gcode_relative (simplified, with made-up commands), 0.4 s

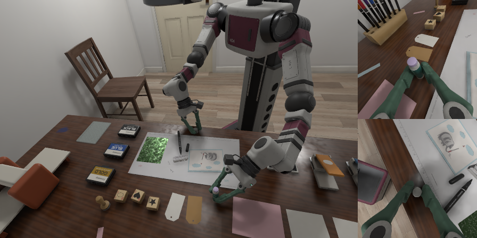R 489 139 773, -6 47 -88, 99 12 0, 19. L 608 436 788, 82 -9 -56, -10 -99 0, 18. Camera 778 627 1347, -30 -69 -66, -86 50 -13

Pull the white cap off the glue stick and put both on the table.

T1 G91 G1 X2.0 Y-12.9 Z40.2 A0.0 B0.0 C0.0 S40.6
T2 G91 G1 X-23.1 Y3.4 Z31.3 A0.0 B0.0 C0.0 S41.0
